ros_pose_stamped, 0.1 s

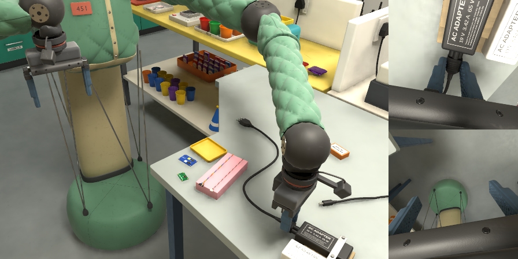R 606 -210 226, 0 0 -100, 0 -100 0, 110. L 1052 146 36, 0 1 -100, 37 -93 -1, 23. Camera 1412 -287 639, -72 39 -57, 48 88 0
right_pose: {position: {x: 0.6060, y: -0.2100, z: 0.2264}, orientation: {x: 1.000, y: 0.000, z: -0.001, w: 0.000}}
right_gripper: {position: 0.1100}
left_pose: {position: {x: 1.0523, y: 0.1464, z: 0.0356}, orientation: {x: -0.982, y: -0.190, z: -0.002, w: 0.004}}
left_gripper: {position: 0.0229}

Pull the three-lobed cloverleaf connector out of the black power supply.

right_pose: {position: {x: 0.6053, y: -0.2105, z: 0.2266}, orientation: {x: 1.000, y: 0.000, z: -0.001, w: 0.001}}
left_pose: {position: {x: 1.0442, y: 0.1425, z: 0.0369}, orientation: {x: -0.982, y: -0.189, z: 0.000, w: 0.003}}
left_gripper: {position: 0.0001}
